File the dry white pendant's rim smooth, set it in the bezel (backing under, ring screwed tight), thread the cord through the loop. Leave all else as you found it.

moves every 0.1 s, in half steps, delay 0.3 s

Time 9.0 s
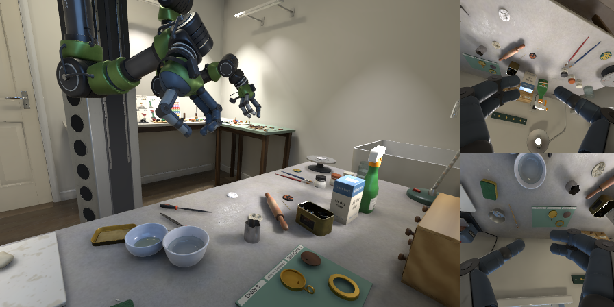C514 R487521352534590472562501579033t500474629i512525631m488525631e399494407 L529521473538583460554515583049t500533629i512468631m488468631e423493518

R447590597509478521500t500503499i500497499m500497499 L475558462442442524500
R446588596509478521500t500508497i500493498m500493498 L474558460444442527500
R444588597510478519500t500501500i500499500m500499500 L474558460446440531500
R445588598510478519500t500506498i500495499m500495499 L473556458447438532500
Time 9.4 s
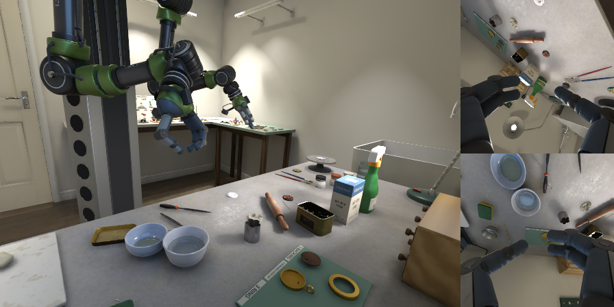C514 R478535368528594480552503586026t500479628i512521629m488521629e388493408 L525530467545570445525550583049t500533629i512468631m488468631e418492520

R447590597510478519500t500496503i500502502m500502502 L474556460451438535500
R447590597510476519500 L473556458455438537500
R447592595510476519500 L474558457457436540500
R452600584510478519500 L474558457460436541500
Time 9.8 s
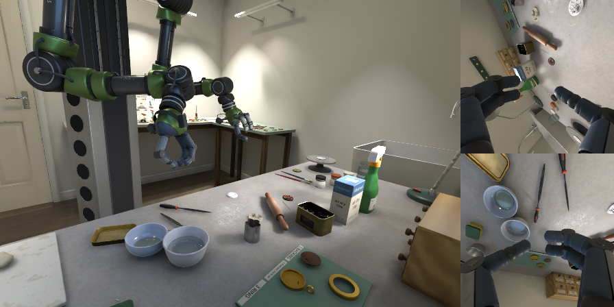C514 R470550383519597488541504591019t500482627i512518629m488518629e380491405 L521539460554560441489574566049t500533629i512468631m488468631e417491521

R460608570510478519500 L474558457462436544500
R470612553509480518500 L474556457466436546500
R479602538510482515500 L476554456470436549500
R488572522507488510500 L476552456474434551500
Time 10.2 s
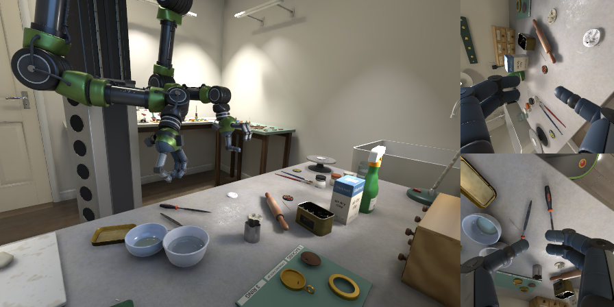C514 R461565399510599494528503596023t500479629i512520631m488520631e379491399 L517548453562558447454581536049t500533629i512468631m488468631e419492522

L477552458477434553500
L478552459482434553500
L480552463485436553500
L484552468489436555500
